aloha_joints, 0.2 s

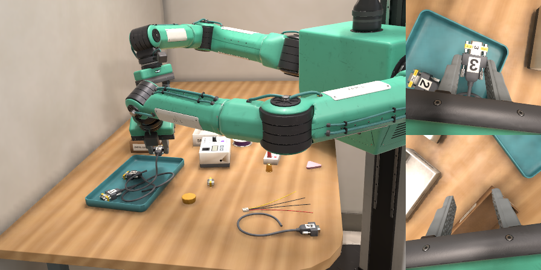R joints 109 74 -97 110 112 -92 -65, 494 -376 142, -5 25 -97, 98 21 1, 50. L joints 89 -4 -88 63 115 -72 -59, 574 -232 73, -28 -46 -84, -85 52 0, 32. Torso joints 471. Base. Camera 1000 885 557, -42 -83 -36, -88 47 -7
[1.547, -0.074, -1.533, 1.099, 2.008, -1.265, -1.022, 0.29, 1.896, 1.287, -1.696, 1.923, 1.947, -1.599, -1.126, 0.45, 0.471, 0.000, 0.000, 0.000]

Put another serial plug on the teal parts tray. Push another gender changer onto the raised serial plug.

[1.535, -0.075, -1.538, 1.105, 1.999, -1.255, -1.020, 0.20, 1.896, 1.286, -1.696, 1.922, 1.947, -1.599, -1.126, 0.45, 0.471, 0.000, 0.000, 0.000]
